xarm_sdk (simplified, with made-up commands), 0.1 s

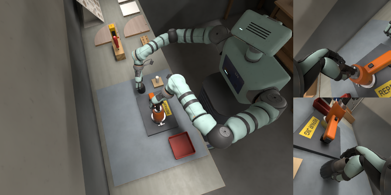R 582 -213 913, 0 1 -100, 47 88 1, 51, tips 12 7 104, 18 71 105, 4 72 106. L 531 26 1044, 0 0 -100, -99 -12 0, 28, tips 13 -19 104, 18 -60 105, 4 -59 105. Base. Camera 617 421 1894, -4 -47 -88, -96 25 -9
right.set_servo_cartesian([581.8, -212.9, 912.7, 179.7, -0.2, 151.9])
right.set_gripper_position(543)
right.move_thumb(11.9, 7.3, 104.4)
right.move_index(18.4, 71.3, 105.3)
right.move_middle(3.5, 71.6, 105.7)
left.set_servo_cartesian([530.8, 26.0, 1043.8, 179.7, -0.2, -83.2])
left.set_gripper_position(293)
left.move_thumb(13.0, -18.7, 104.4)
left.move_index(17.5, -59.5, 105.0)
left.move_middle(3.6, -58.8, 105.3)
base.move(0.0, 0.0, 0.0)

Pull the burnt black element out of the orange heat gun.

right.set_servo_cartesian([579.1, -213.3, 954.3, 179.6, -0.2, 151.2])
right.set_gripper_position(575)
right.move_thumb(11.9, 5.8, 104.3)
right.move_index(18.4, 71.6, 105.3)
right.move_middle(3.6, 72.0, 105.7)
left.set_servo_cartesian([529.9, 25.8, 1036.7, 179.8, -0.3, -83.2])
left.set_gripper_position(210)
left.move_thumb(13.0, -22.8, 104.5)
left.move_index(17.5, -55.5, 105.0)
left.move_middle(3.6, -53.8, 105.3)
base.move(0.0, 0.1, 0.0)
